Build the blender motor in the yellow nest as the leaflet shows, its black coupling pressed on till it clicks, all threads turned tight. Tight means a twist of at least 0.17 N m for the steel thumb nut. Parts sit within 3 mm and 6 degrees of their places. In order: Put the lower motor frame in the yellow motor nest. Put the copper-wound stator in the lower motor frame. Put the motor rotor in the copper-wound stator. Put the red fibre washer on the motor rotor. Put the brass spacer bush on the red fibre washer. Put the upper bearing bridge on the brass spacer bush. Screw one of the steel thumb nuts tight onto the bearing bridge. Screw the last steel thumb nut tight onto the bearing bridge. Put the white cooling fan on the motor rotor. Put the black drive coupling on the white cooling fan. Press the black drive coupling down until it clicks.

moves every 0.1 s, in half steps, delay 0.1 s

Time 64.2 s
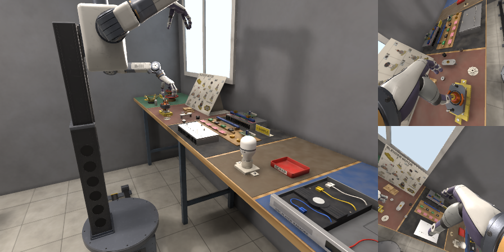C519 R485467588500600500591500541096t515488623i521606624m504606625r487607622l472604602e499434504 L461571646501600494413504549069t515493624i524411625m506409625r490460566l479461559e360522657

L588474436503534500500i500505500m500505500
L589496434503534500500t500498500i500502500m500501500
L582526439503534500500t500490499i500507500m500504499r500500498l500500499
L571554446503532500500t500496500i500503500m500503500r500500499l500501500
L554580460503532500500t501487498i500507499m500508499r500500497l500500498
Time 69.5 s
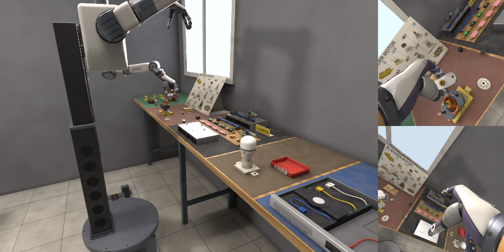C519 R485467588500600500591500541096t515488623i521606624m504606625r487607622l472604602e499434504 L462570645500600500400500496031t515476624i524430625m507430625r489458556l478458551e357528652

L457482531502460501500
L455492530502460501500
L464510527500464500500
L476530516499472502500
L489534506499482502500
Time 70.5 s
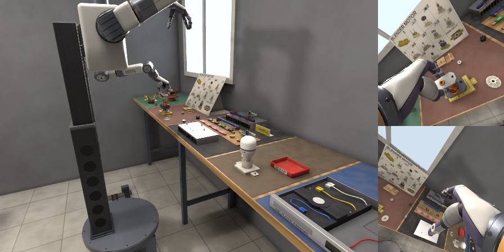C519 R485467588500600500591500541096t515488623i521606624m504606625r487607622l472604602e499434504 L452572652500600499409500459031t515476624i524430625m506430626r490457556l478458551e347531643

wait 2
L500500500501500498500
L498502499503500497500
hold
L500502497
L500506500
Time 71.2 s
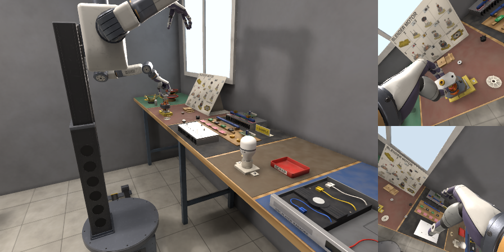C519 R485467588500600500591500541096t515488623i521606624m504606625r487607622l472604602e499434504 L452572652501600501409501459031t516476624i524430625m506430626r490457556l478458551e346531643

L500516500
L500528500
L501536498
L500538500
L500534500
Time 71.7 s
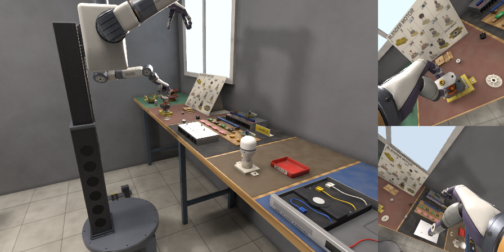C519 R485467588500600500591500541096t515488623i521606624m504606625r487607622l472604602e499434504 L452578652501600500409501459031t516476624i524430625m506430626r490457556l478458551e346532641

L499526502
L500518500
L500510500
hold
hold
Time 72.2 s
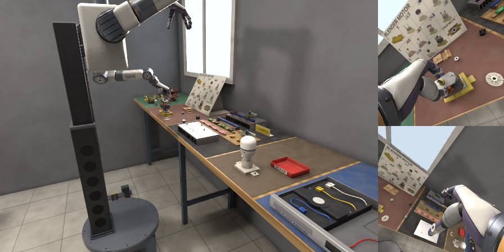C519 R485467588500600500591500541096t515488623i521606624m504606625r487607622l472604602e499434504 L452583652501600501409501459031t516476624i524430625m506430626r490457556l478458551e346534639

Lt501491498i500505499m500505498
Lt499500500i500501500m500501500
Lt500502500i500498500m500498500
Lt500503500i500495500m500495500
Lt500506500i500492500m500492500r500501502l500501501
Li500495500m500494500r500500504l501502505
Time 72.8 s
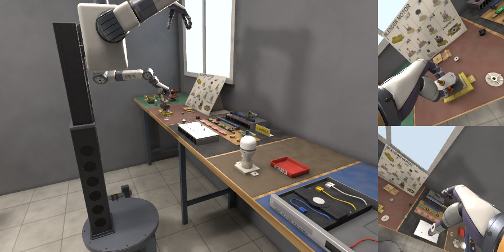C519 R485467588500600500591500541096t515488623i521606624m504606625r487607622l472604602e499434504 L452583652501600501409501459036t515479624i524428625m506428626r490457556l478458551e346534639

Lm500498500r500501504l501501504
Lt500501500l501502504
Lr500503504l500501504
Lr500502504
L500494500r500501504l500499503
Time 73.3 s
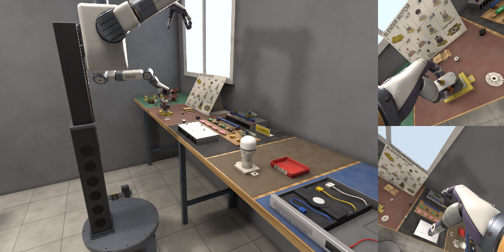C519 R485467588500600500591500541096t515488623i521606624m504606625r487607622l472604602e499434504 L452583652501600501409501459046t515484624i524423625m506423626r490459561l478461556e346534639

L500482500l501500502
L500478500r500500502l501500501
hold
L500496500
hold
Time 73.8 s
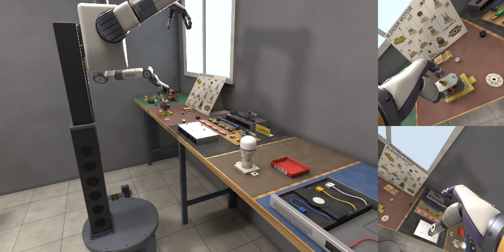C519 R485467588500600500591500541096t515488623i521606624m504606625r487607622l472604602e499434504 L452580652501600501409501459046t515484624i524423625m506423626r490460566l479461560e346533640

hold
Lt500501500i500499500m500501499
Lt500507501i498492501m499510495
Lt500517501i495481501m499525480
Lt500523499i494476499m500531461
Lt500521498i494482497m501519462
Lm501508475
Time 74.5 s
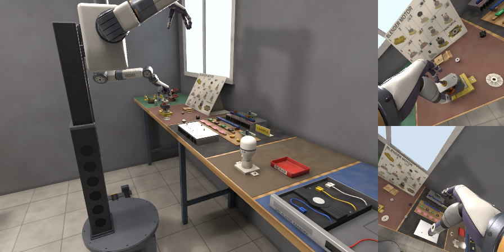C519 R485467588500600500591500541096t515488623i521606624m504606625r487607622l472604602e499434504 L452580652501600501409501459058t515500625i519403626m505449603r490460566l479461560e346533640

Lm501501489
Lm500501494
Lm500500496
hold
Lt500496501i499504501
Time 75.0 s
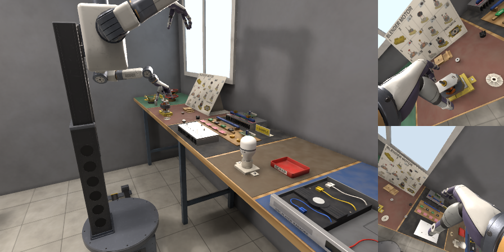C519 R485467588500600500591500541096t515488623i521606624m504606625r487607622l472604602e499434504 L452580652501600501409501459071t515512623i516395624m506456575r490460566l479461560e346533640

L511490499500498500500t500484501i499516499
L524476497500494500500t500483498i500516498
L552476495500490500500t500486494i500513492
L582488492499486502500t500488487i501513484
L603510489499484502500t501490486i501511486
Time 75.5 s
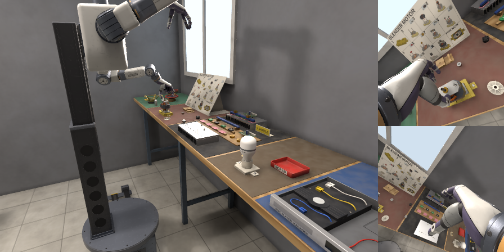C519 R485467588500600500591500541096t515488623i521606624m504606625r487607622l472604602e499434504 L458576651501600500411501455042t515493620i515415619m506456574r490460566l479461560e351536640

L607530487500482500500t501488489i501510492
L596552488500482500500t500497497i500499501
L577570491500482500500t500501499i500500499
L553578494500484500500t500498499i500502499
L532582496500484500500t501492497i502510496m500500498r500500498l500500499
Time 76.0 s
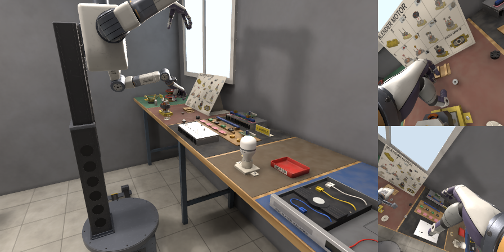C519 R485467588500600500591500541096t515488623i521606624m504606625r487607622l472604602e499434504 L481587649500600499418500442028t516483608i516425608m506456574r490460566l479461560e376547632

L514572499500488500500t500499499i500501500m500500499r500500499
L506562500t500498500i500502500l501500500
L500540500503496500500t501493499i501506499m500500499r500499499l501500499
Lt500499500i500500501m500500501r500500501l500500501
Lt500501500
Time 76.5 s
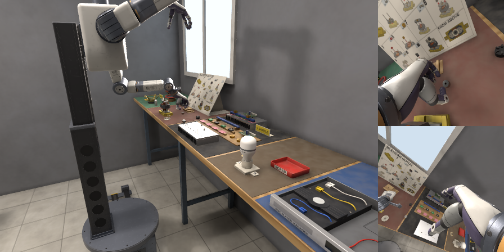C519 R485467588500600500591500541096t515488623i521606624m504606625r487607622l472604602e499434504 L484601648500600500423500437015t517475606i518433606m506456573r490460565l479461559e382551625

hold
hold
L502518501
L502534501
L500542500
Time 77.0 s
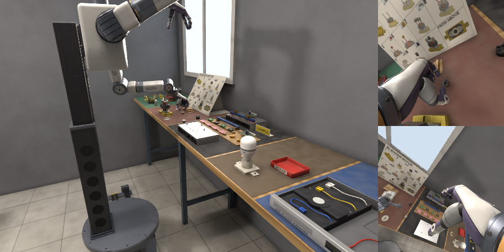C519 R485467588500600500591500541096t515488623i521606624m504606625r487607622l472604602e499434504 L484603648500600500423500436020t516478606i517429608m506456574r490460566l478461560e382552624

L500532500
L498520499
hold
hold
hold
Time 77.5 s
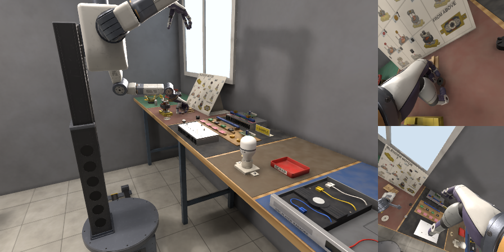C519 R485467588500600500591500541096t515488623i521606624m504606625r487607622l472604602e499434504 L484609648500600500423500436020t516478606i517429608m506456574r490460566l478461560e383552623

hold
Lt501488500i501512500
hold
Li501506499
Lt500501500
Lt500503498i501504497m500500499r500500499l501500499
Lt500501497i501507496m500500497r500500497l501500497
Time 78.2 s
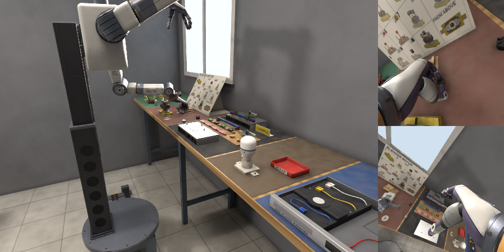C519 R485467588500600500591500541096t515488623i521606624m504606625r487607622l472604602e499434504 L484609648500600500423500436008t517469607i518436609m506456574r490460566l478461560e383552623

Lt500497497i501507497
Lt501494498i501506498m500500497r500500497l501500497
L500488500i501507498m500500497r500500497l501499497
L494468500m500500497
L483444498498498499500m500500497r500500497l500500498
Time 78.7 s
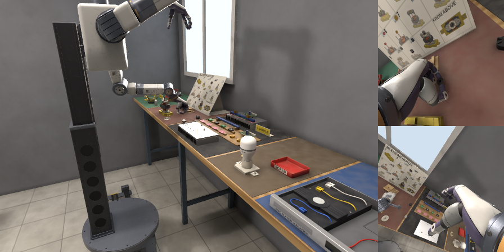C519 R485467588500600500591500541096t515488623i521606624m504606625r487607622l472604602e499434504 L484608648500600500423500436008t518470606i518438608m506456570r490460562l479461556e382552623

L461428496499494502500m500500497l500500498e461494517
L444416491499492502500m500500497r500499497l500500498e449492516
L431410490500490500500e440490514
L427410489500490500500m500499497l500499499e438488510
L424414489500490500500e441486510
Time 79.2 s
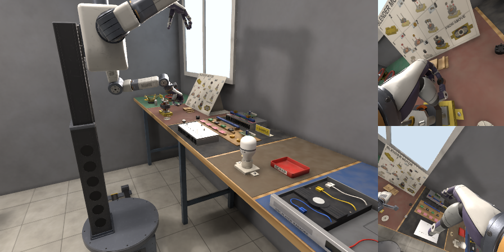C519 R485467588500600500591500541096t515488623i521606624m504606625r487607622l472604602e499434504 L474591647500600500426500433007t518470606i518438608m506456565r490460558l479460553e373551626

L425426488499490502500r500499499l500499499
L429446491499492502500
L443474492499494502500
L466508497i502509496r499499499l500499499
L486524498
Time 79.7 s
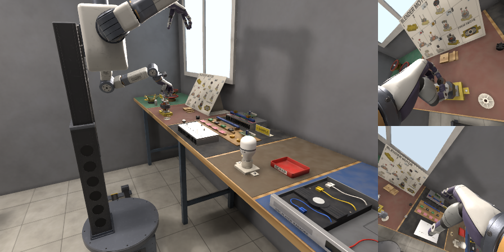C519 R485467588500600500591500541096t515488623i521606624m504606625r487607622l472604602e499434504 L457575645501600500431500428008t518470606i518438608m506455563r490459557l478459551e359547627

L497520500
hold
hold
hold
hold
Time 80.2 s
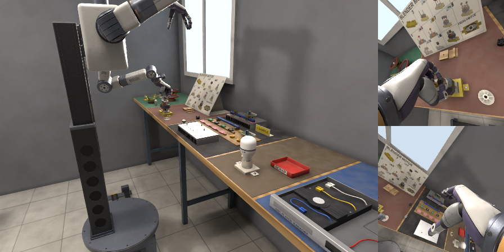C519 R485467588500600500591500541096t515488623i521606624m504606625r487607622l472604602e499434504 L455579645500600499431500427008t518470606i518438608m506455563r490458556l478458551e356547626

L500500500503498500500
L500502500504498501500
L500502500504500501500
hold
L499506502
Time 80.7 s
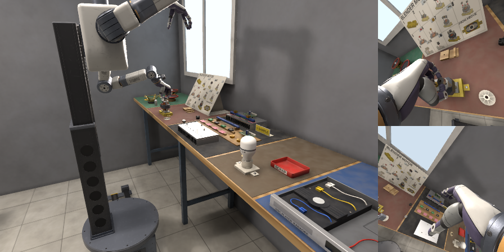C519 R485467588500600500591500541096t515488623i521606624m504606625r487607622l472604602e499434504 L455579645500600502432501427008t518470606i518438609m506455563r490458556l478458551e357548625

L497512500
L498516499
L500514500
hold
hold
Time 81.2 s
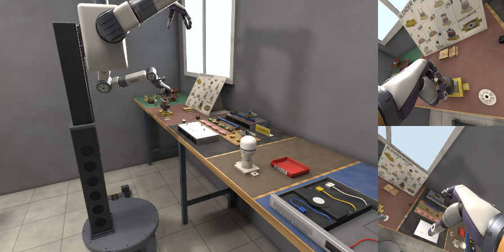C519 R485467588500600500591500541096t515488623i521606624m504606625r487607622l472604602e499434504 L455582645500600502432501427008t518470606i518438608m506455563r490458556l478458551e356548625

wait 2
Lt501496498i501503498m500500501r500500501l500500501
Lt500502500i500496500m500500502r500501502
Li500495500m500500503r500501503l500501502
Lt501503500m500500503l501501502
Li499498500r500500502
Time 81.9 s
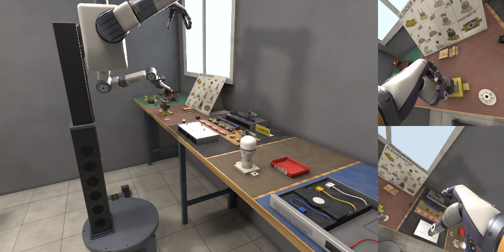C519 R485467588500600500591500541096t515488623i521606624m504606625r487607622l472604602e499434504 L455582645500600502432501427011t518471606i519435608m506455565r490459558l478458552e356548625

Lt502501500m500500502l501500501
Lt501499500i499501500r500500502l500500501
Lt500496499i500505499l500500501
Lt500492498i501510498m500500501
Lt500490497i502511497
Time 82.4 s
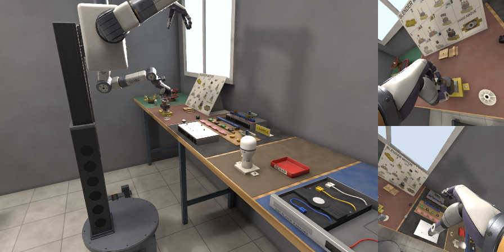C519 R485467588500600500591500541096t515488623i521606624m504606625r487607622l472604602e499434504 L455582645500600502432501427010t520471606i518436608m506455568r490459561l478459554e356548625

Lt498491497i502509497l501500501
Lm500500501r500500501
Lt497491497i502509496
Lt497490496i503509496
Lt496490496i503510496
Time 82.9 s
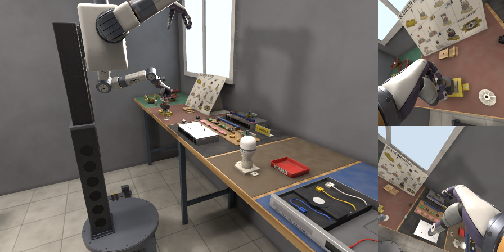C519 R485467587500600500591500541096t515488623i521606624m504606625r487607622l472604602e499434504 L455582645500600502432501427008t517469607i519438609m506456569r490459562l479459555e356548625

Lt497489496i503510496
Lt498488496i502511496
Lt499488496
Lt500488496i498510496
Lt497498500i501501500m500500501
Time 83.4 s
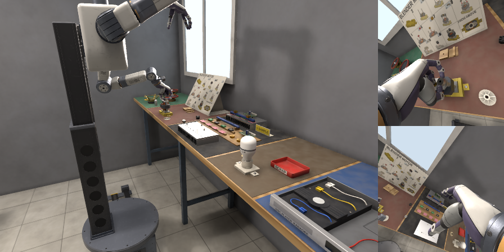C519 R485467587500600500591500541096t515488623i521606624m504606625r487607622l472604602e499434504 L455582645500600502432501427004t509467607i528441609m506456569r490459562l479459555e356548624

Lt496501500i502497500
Li502496500
Lt502503499i500496500
Lt507504499i494495500
Lt512504500i489496500
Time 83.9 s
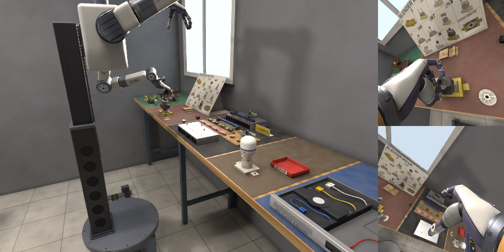C519 R485467588500600500591500541096t515488623i521606624m504606625r487607622l472604602e499434504 L455582645500600502432501427007t507469606i529437609m506456570r490459562l479459555e356548625

Lt512503500i489497500
Lt508499499i494502499
Lt503494498i499507498
Lt500490498i501511497
Lt498490498i502510497
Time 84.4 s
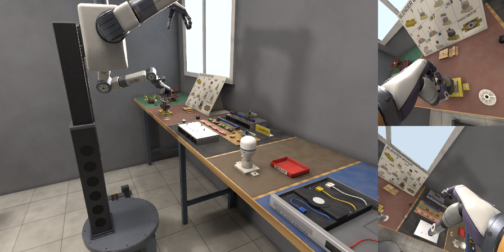C519 R485467588500600500591500541096t515488623i521606624m504606625r487607622l472604602e499434504 L455582645500600502432501427009t520470606i518437608m506456570r490459562l479459555e356548625

hold
Lt497491497
Lt497491496i502509496
Lt497490496i503510496
Lt497489496i503510496
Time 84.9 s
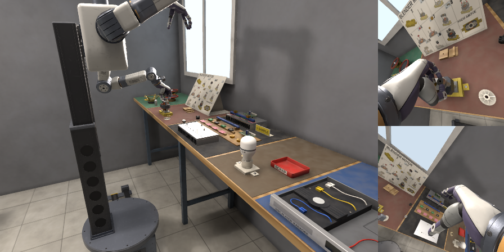C519 R485467587500600500591500541096t515488623i521606624m504606625r487607622l472604602e499434504 L455582645500600502432501427007t516469607i520438609m506456570r490459562l479459555e356548625

Lt498489496i503510496
Lt498488496i501511496
hold
Lt497497499i502502499
Lt497500499i503499499
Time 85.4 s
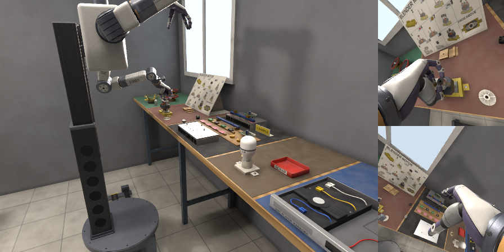C519 R485467587500600500591500541096t515488623i521606624m504606625r487607622l472604602e499434504 L455581645500600502432501427004t509467607i527441609m506456570r490459562l479459555e356548625

Lt496502499i503497499
Lt499502500i501496500
Lt505503500i496495500
Lt511503500i491495500
Lt513503500i489497500
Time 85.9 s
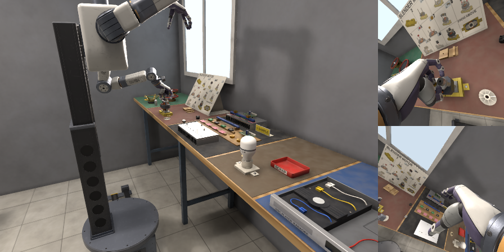C519 R485467588500600500591500541096t515488623i521606624m504606625r487607622l472604602e499434504 L455582645500600502432501427009t509470606i527436608m506456570r490459562l479459555e356548625

Lt509501500i492500500
Lt504496499i496505499
Lt501492498i500510498
Lt500489497i501511497
Lt498491497i502509497
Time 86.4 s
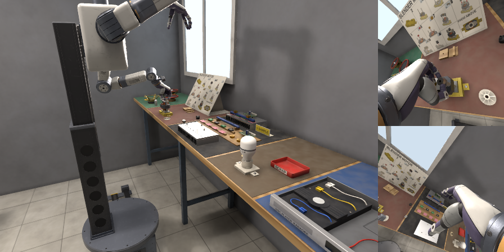C519 R485467588500600500591500541096t515488623i521606624m504606625r487607622l472604602e499434504 L455582645500600502432501427008t519470606i518438608m506456570r490459562l479459555e356548625

Li502509496
Lt497491496i503509496
Lt497490496i503510496
Lt497489496i503510496
Lt498489496i503510496
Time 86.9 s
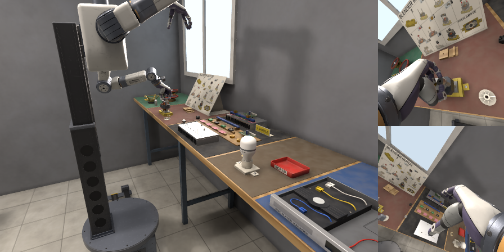C519 R485467587500600500591500541096t515488623i521606624m504606625r487607622l472604602e499434504 L455582645500600502432501427007t515469607i521439609m506456570r490459562l479459555e356548625

L500502500t499488496
Lt499488496i500510496
Li498510496
Lt497499499i502501500
Lt496502499i502497500
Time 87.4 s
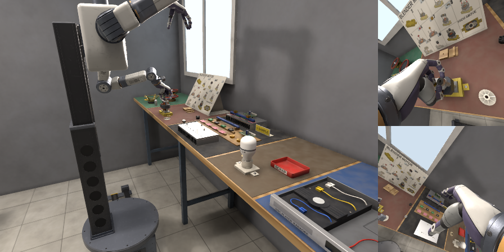C519 R485467587500600500591500541096t515488623i521606624m504606625r487607622l472604602e499434504 L455582645500600502432501427003t508467607i528442609m506456570r490459562l479459555e356548624

Li502496500
Lt503503500i499495500
Lt509503500i493495500
Lt513503500i489496500
Lt511502500i490498500
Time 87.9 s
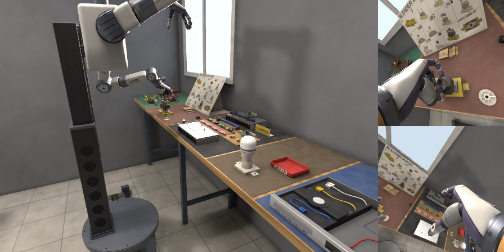C519 R485467588500600500591500541096t515488623i521606624m504606625r487607622l472604602e499434504 L455582645500600502432501427010t511471606i525435609m506456570r490459562l479459555e356548624

Lt506498499i495503499
Lt502494498i499508498
Lt500490497i501511496
Lt498490497i501510496
Li502509496
Lt498491497
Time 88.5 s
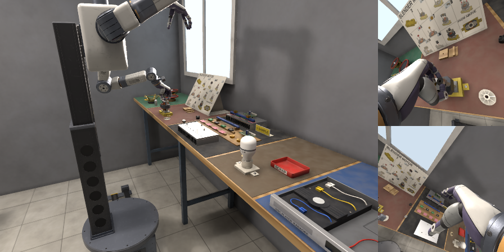C519 R485467588500600500591500541096t515488623i521606624m504606625r487607622l472604602e499434504 L455582645500600502432501427008t518470606i518438608m506456570r490459562l479459555e356548624

Lt497491496i503510496
Lt497490496i504510496
Lt497489496i504510496
Lt498488496i503511496
Lt499488496
